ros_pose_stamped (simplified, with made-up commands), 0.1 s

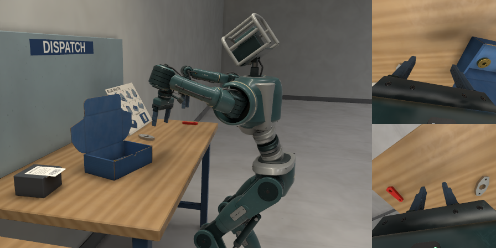R 502 -261 169, 2 0 -100, 0 100 0, 40. L 439 143 157, 18 -1 -98, 11 99 1, 88. Base. Camera -355 1501 515, 42 -88 -23, -90 -44 2
right_pose: {position: {x: 0.5019, y: -0.2613, z: 0.1695}, orientation: {x: 0.002, y: 1.000, z: 0.002, w: 0.008}}
right_gripper: {position: 0.0400}
left_pose: {position: {x: 0.4394, y: 0.1425, z: 0.1574}, orientation: {x: 0.055, y: 0.994, z: -0.001, w: 0.092}}
left_gripper: {position: 0.0875}
base: {forward: 0.0000, left: 0.0000, turn_left: 0.000}

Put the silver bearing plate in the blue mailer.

right_pose: {position: {x: 0.5022, y: -0.2611, z: 0.1693}, orientation: {x: 0.002, y: 1.000, z: 0.001, w: 0.007}}
left_pose: {position: {x: 0.4397, y: 0.1427, z: 0.1571}, orientation: {x: 0.055, y: 0.994, z: -0.001, w: 0.092}}
base: {forward: 0.0019, left: -0.0333, turn_left: -0.005}
